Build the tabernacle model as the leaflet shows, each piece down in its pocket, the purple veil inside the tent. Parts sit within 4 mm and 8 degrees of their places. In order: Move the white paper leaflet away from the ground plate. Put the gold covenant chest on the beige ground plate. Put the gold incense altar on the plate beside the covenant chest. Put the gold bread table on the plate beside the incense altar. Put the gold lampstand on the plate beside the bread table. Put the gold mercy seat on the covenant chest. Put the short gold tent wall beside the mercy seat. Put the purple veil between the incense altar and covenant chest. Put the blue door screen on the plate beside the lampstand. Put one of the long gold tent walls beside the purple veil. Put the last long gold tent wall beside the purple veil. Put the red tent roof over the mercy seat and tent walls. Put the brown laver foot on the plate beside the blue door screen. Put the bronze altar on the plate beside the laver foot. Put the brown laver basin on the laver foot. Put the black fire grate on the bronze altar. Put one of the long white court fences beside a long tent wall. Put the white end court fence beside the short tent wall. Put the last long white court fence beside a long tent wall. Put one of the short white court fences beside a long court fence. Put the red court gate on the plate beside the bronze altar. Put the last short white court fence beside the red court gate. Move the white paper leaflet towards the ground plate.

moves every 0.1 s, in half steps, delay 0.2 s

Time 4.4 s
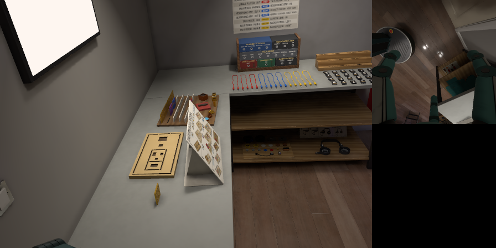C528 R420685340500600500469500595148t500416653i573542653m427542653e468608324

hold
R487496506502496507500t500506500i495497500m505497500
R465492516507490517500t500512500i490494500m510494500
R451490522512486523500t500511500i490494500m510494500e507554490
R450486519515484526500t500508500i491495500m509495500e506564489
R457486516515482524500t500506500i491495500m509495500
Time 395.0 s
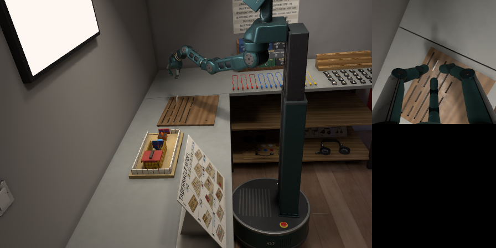C528 R453691786481592534595526484027t500478652i519511652m481511652e522657714

R500542500e499544498
R500552500e501550497
R500560500e501552497
R500556500e501550497
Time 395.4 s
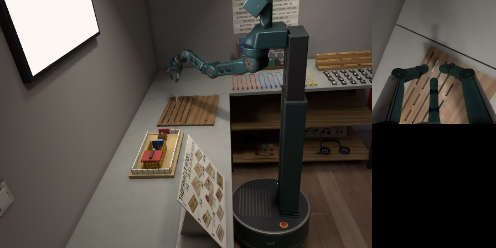C528 R453700786481592534595526484027t500478652i519511652m481511652e522664714

R499546498e499548498
R499544498e499546498
R500542500e499546498
R500544500e500546500
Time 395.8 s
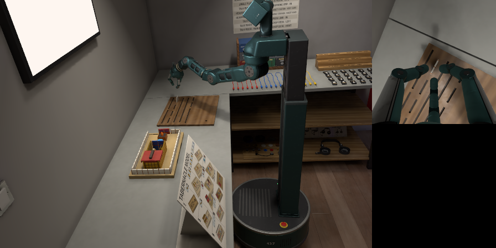C528 R453711786481592534595526484027t500478652i519511652m481511652e522675714

R500544500e500546500
R500546500e500546500
R500544500e500546500
R500538500e500544500
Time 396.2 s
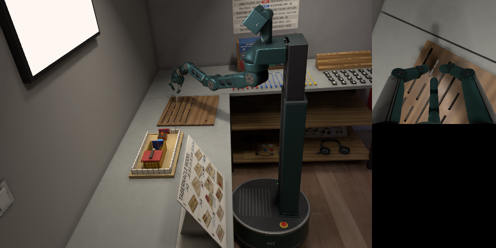C528 R453721786481592534595526484027t500478652i519511652m481511652e522685714

R500530500e498540501
R500518500
hold
hold
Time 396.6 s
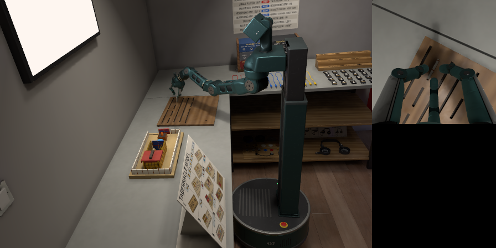C528 R453729786481592534595526484027t500478652i519511652m481511652e522694714

hold
hold
R500510500
R501518502
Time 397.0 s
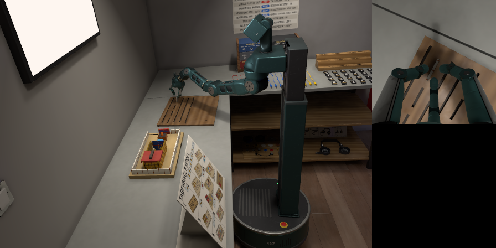C528 R453729786481592534595526484027t500478652i519511652m481511652e522695714

R501524502
R500526500501502502500
R499524498
R499518498
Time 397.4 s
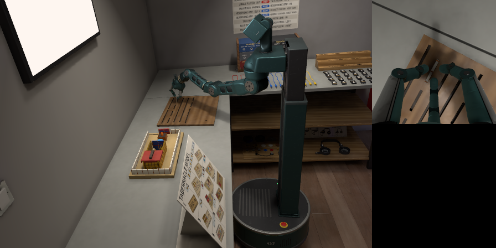C528 R454733787481592534595526484027t500478652i519511652m481511652e523696714

R500514500
R500510500
hold
R500502500
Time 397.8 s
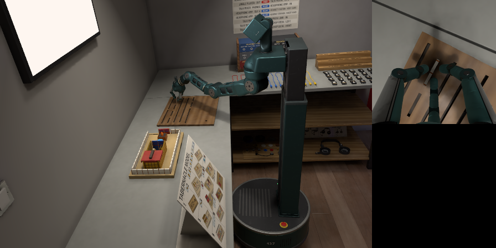C528 R453737786481592535595526484027t500478652i519511652m481511652e523698713

hold
hold
Rt500503500i498499500m502499500
Rt500505500i497498500m504498500
Rt500505500i497498500m504498500
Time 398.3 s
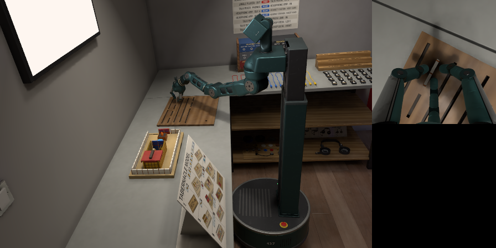C528 R453737786481592535595526484027t500478652i519511652m481511652e523698713

Rt500505500i496498500m504497500
Rt500505500i496498500m504497500
Rt500505500i496498500m504497500
Rt500505500i496498500m505497500
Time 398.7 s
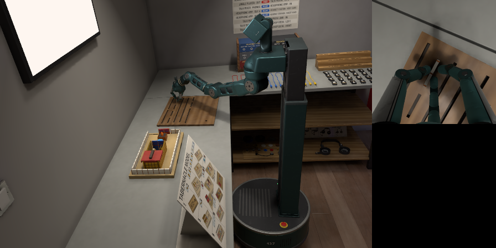C528 R453737786481592535595526484018t500484653i516509652m485509653e523698713

Rt500500499i496498500m505497499
Rt500499499i501500500m506496499
Rm507496499
Rm506496499
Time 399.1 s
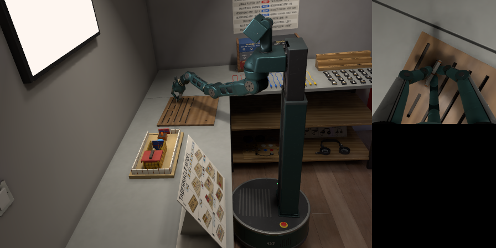C528 R453737786481592535595526484011t500487653i512507653m488507654e523698713

Rt500502499i499499499m503498498
Rt500506497i494496497m507496495
Rt500509496i490494495m511494493
Rt500510495i490494495m512493492
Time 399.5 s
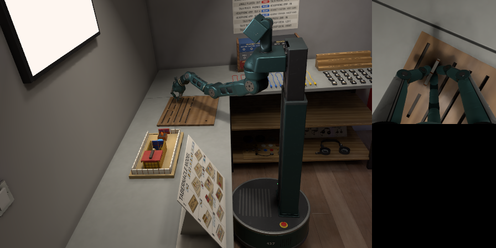C528 R453737786481592535595526484010t500484653i513507652m491505654e523698713

hold
Ri495497498
hold
hold
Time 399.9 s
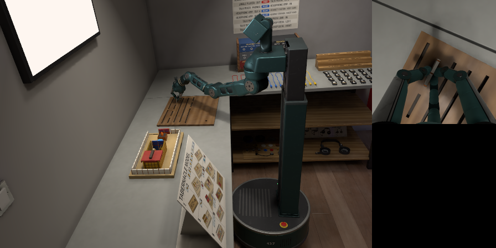C528 R454737786481592535595526484004t500486652i506504649m492505652e523698713

R500494500
R500486500
R497480499
R497476499i495497497m510494494
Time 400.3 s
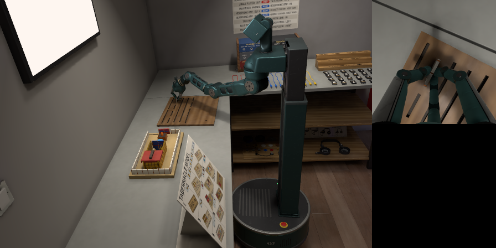C528 R454737786481592535595526484004t500486652i506504650m492504652e523698713

R500480500
R502482499
R502486499
R500490500m509494495
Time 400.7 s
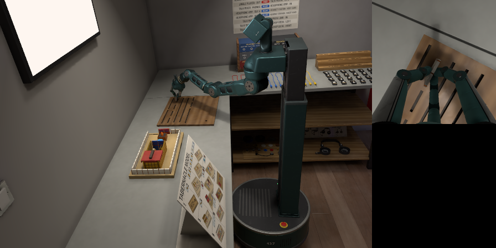C528 R453732786481592535595526484003t500486652i506504650m493504652e523697713

hold
hold
Ri495496497m508494495
Rt500510496i495496497m508494495
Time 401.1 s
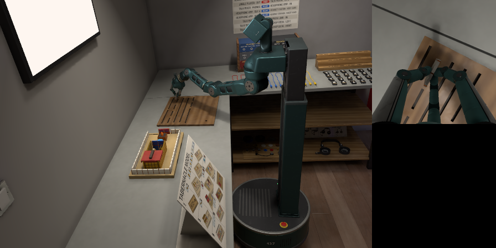C528 R453730786481592535595526484003t500486652i506504650m493504652e522696714

Ri495496497m508493495
Ri495496497m508493495
R500498500i495496496m508493494
R499490498500498500500i495496496m508493494
R499480494499496498500i495496496m508493494
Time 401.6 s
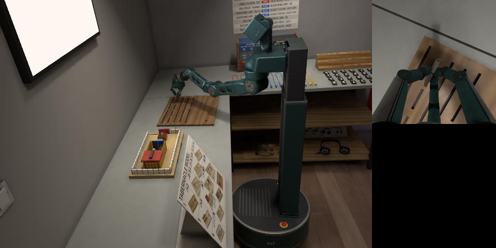C528 R453730786481592535595526484003t500486653i506504650m493504652e522696714

R496470482501490497500i495496497m508493495
R487464464501484497500i495495497m508493495
R479464443500474496500t500510495i495495497m508493495
R473468426500468496500i495495496m508493495
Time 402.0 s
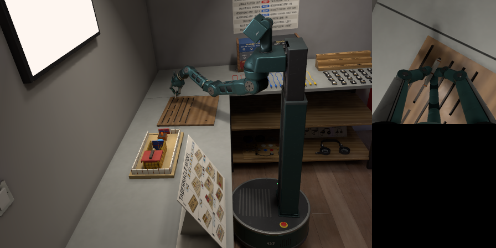C528 R453725784480592534596525489003t500486653i506504650m493504652e522695714

R472474418500464496500i495495496m508493495
R472480414500464496500i495495496m507493495
R470486410500464496500i495495496m507493495
R470490410500464496500i495495496m507493495
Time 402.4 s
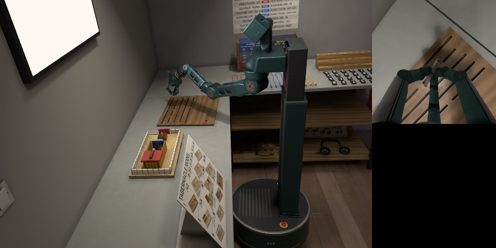C528 R447719768475592530597522512003t500486652i506504650m493504652e520698710

R468492411499464498500i496495497m507493495
R469494408499464498500i496495497m507493495
R469496408501464497500i496495497m507493495
R468496406501464497500i496495496m507493495
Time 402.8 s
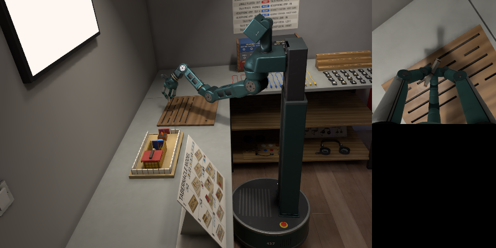C528 R440717748470593523590520538003t500486652i506504650m493504652e516701705

R470500406501464497500i496495496m507493495
R470502406501464497500i496495497m507493495
R471504407503464496500i496495497m507493495
R471504407503464496500i496495497m507493495
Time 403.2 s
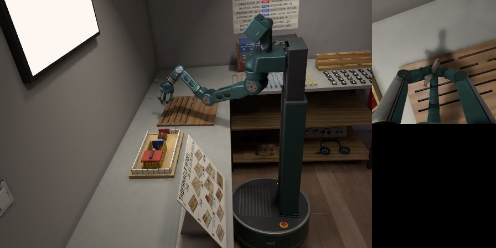C528 R433716727466593516577518561003t500486652i507504649m493504652e511702698

R473506407501464497500i496495497m507493495
R474508408502464499500i496495497m507493495
R475510410502464499500i496495497m506493495
R477514411502464499500i496495497m506493495
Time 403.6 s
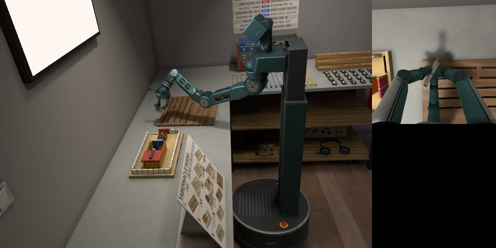C528 R427717707465593508558515580003t500486652i507504650m493504652e506702690

R477516411502464499500i496495497m506493496
R480520412503466496500i496495497m506493496
R481524414502464499500i496494497m506493496
R483530419502466499500i496494497m506493496
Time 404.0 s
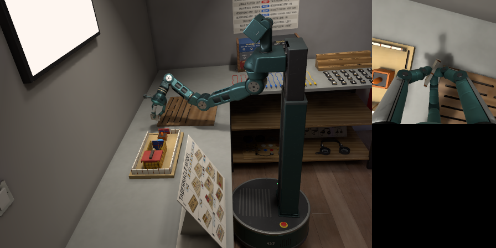C528 R422721687465594501535512593003t500486652i507504649m493504652e502702682

R488534437502472499500i496494497m506493496
R490534456500480500500i496494497m506493496
R496526478500490500500i496494497m506493496
R498516492i496494497m506493496
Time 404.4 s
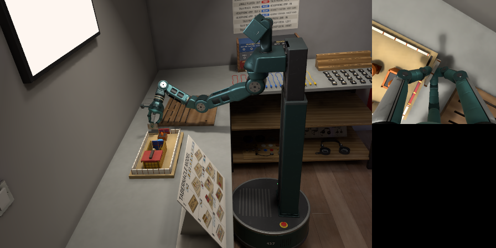C528 R419728671466594494512510599003t500486652i506504650m493504652e499701675

R500508500i496494497m506493496
R500504500i496494497m506493496
R500502500i496494497m506493496
Ri496494497m506493496
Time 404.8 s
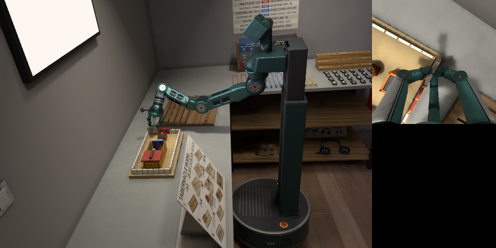C528 R418731669466594494510510599003t500486652i506504650m493504652e499702673

Ri496494497m506493496
Ri496494497m506493496
Ri496494497m506493496
Ri497494497m506493496
Rt500511495i497494497m506493496
Ri497494497m506493496
Ri497494497m506493496
Ri497494497m506493496
Ri497494496m506493495
R502504499501498497500i497494496m506493495
R502508499i497494497m505493496
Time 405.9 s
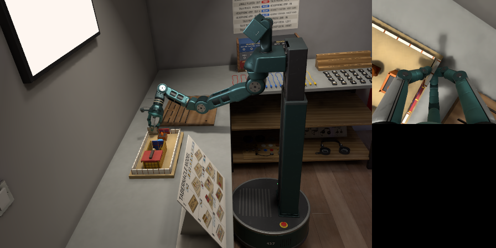C528 R418731669466594494510510599003t500486653i506504650m493504653e499702673

R499508498501500497500i497494497m505493496
R500508500i497494497m505493496
R500508500i497494497m505493496
R500510500i497494497m505493496
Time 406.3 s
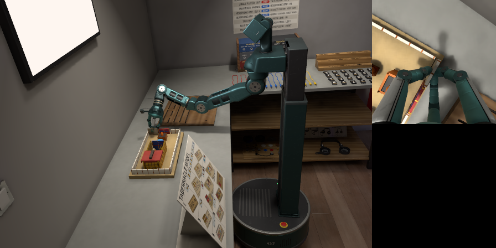C528 R418733669468595494510510599003t500486653i507504650m493504652e499701673

R500510500i497494497m505493496
R500510500i497494497m505493496
R500512500i497494497m505493496
R500508500t500511494i497494497m505493496
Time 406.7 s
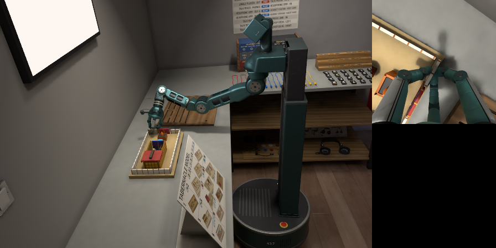C528 R419735669468595494510510599003t500486653i507504650m493504652e499702673

R500504500i497494497m505493496
Ri497494497m505493496
Ri497494497m505493496
Ri497494497m505493496
Rt500508496i498495498m504495497
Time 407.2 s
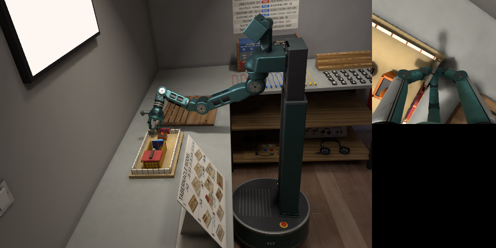C528 R418736669468595494510510599003t500486652i507504650m493504652e499703673

Rt500503499i499498499m501498499
Rt500499500i501500500m499500500
Rt500499500i501501500m499501500
Rt500499500i502501500m498501500
Rt500498499i503502500m498501500
Rt500495499i506504501m493504500
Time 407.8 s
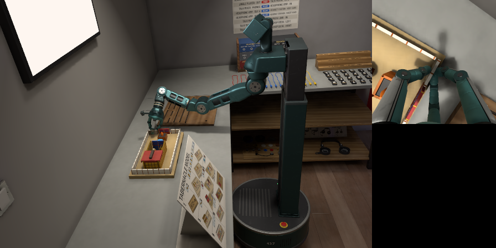C528 R418736669468595494510510599006t500484653i508504650m492505652e499703673

Rt500494500i507504502m490506500
Rt500497500i506504502m492504500
R500500500t500500501
Rt500501500i503502501
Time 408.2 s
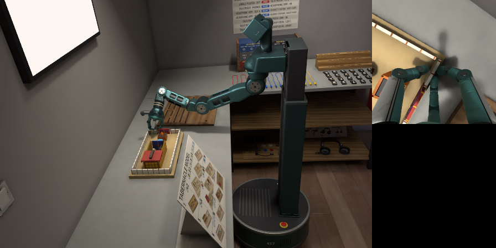C528 R418736669468595494510510599020t500478652i514508651m484509652e499703673

Rt500501500
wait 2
R500498500
R500492500e500494500
R500484500e500484500
R500474500e500476500
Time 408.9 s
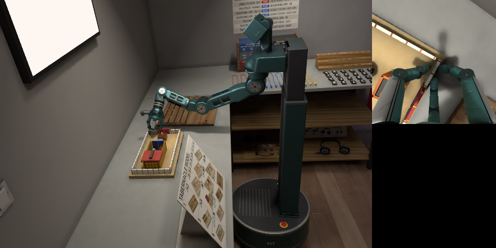C528 R418736669468595494510510599024t500479652i517510652m482510652e499703673

R500468500e500468500
R500462500e500462500
R500454500e500458500
R502450499e498456501
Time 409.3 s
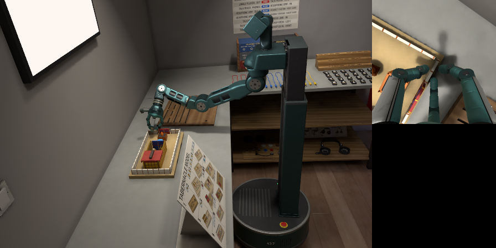C528 R418731669468595494510510599024t500479652i517510652m482510652e499698673

R500452500e500456500
R500458500e500458500
R500458500e500458500
R500458500e500458500
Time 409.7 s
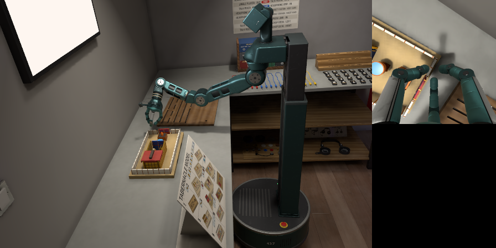C528 R419721669468595494510510599024t500479652i517510652m482510652e499688673

R500458500e500458500
R500460500e500460500
R500462500e500462500
R500464500e500462500
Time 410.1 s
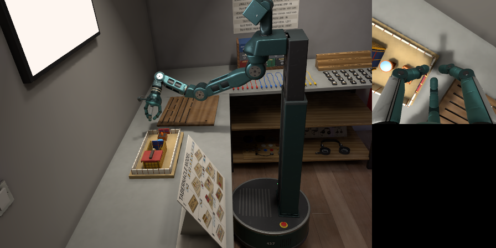C528 R419711669468595494510510599024t500479652i517510652m482510652e499679673

R500460500e500460500
R500458500e500460500
R500460500e500460500
R500462500e500460500
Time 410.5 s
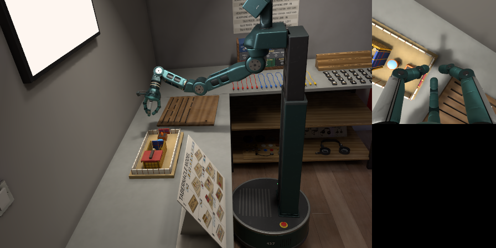C528 R418703669468595494510510599024t500479652i517510652m482510652e499671673

R500462500e500460500
R500458500e500460500
R500458500e500460500
R500462500e500460500
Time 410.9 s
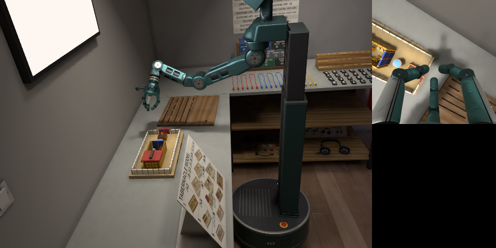C528 R418694669468595494510510599024t500479652i517510652m482510652e499662673

R500460500e500460500
R500462500e500462500
R500460500e500462500
R500464500e500462500
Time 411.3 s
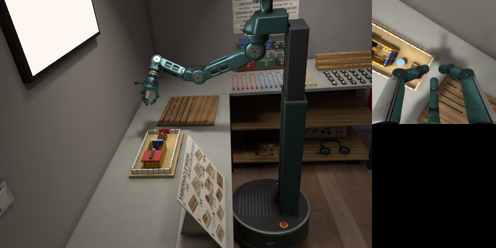C528 R418686669468595494510510599024t500479652i517510652m482510652e499653673

R500460500e500460500
R502462499e500460500
R500458500e500458500
R500458500e500458500
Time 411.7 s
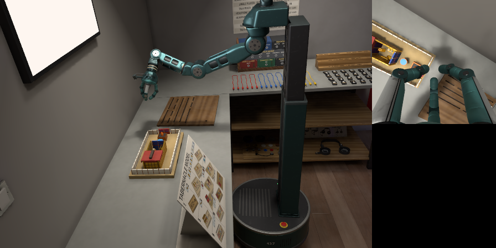C528 R418677669468595494510510599024t500479652i517510652m482510652e499645673

R500458500e500458500
R500460500e500458500
R500466500e502462499
R500472500e502466499
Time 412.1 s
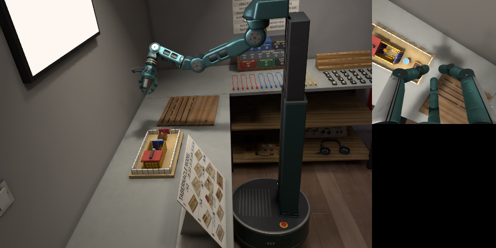C528 R418668669468595494510510599024t500479652i517510652m482510652e499636673

R500480500e502476499
R500488500e500486500
hold
hold
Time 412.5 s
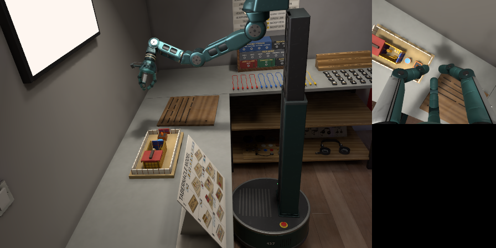C528 R418662669468595494510510599024t500479652i517510652m482510652e499628673

hold
B498500504
B494500513
B488500524
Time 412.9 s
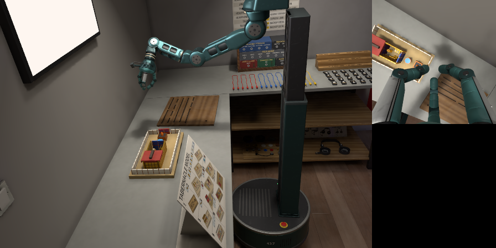C528 R418662669468595494510510599024t500479652i517510652m482510652e499628673

R505496496 B483499535
B478499545
R504498494 B474499554
B470498561
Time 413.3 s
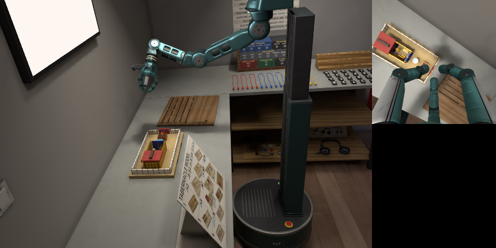C528 R423662654469595491501510600024t500479652i517510652m482510652e502628666

R502498499 B467498568
R502498499 B465498572
R502498500 B463497576
B462497579
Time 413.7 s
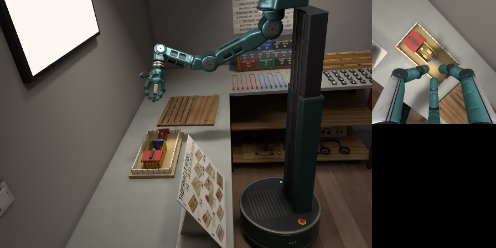C528 R438662620471595486483510598024t500479652i517510652m482510652e513628648

B461497579
B462497577
B463497576
B465497572
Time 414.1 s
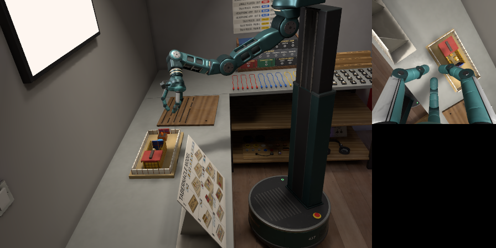C528 R466661583475595479460509591024t500479652i517510652m482510652e532628628

B467498566
B470498559
B474498552
R497500501 B478499544
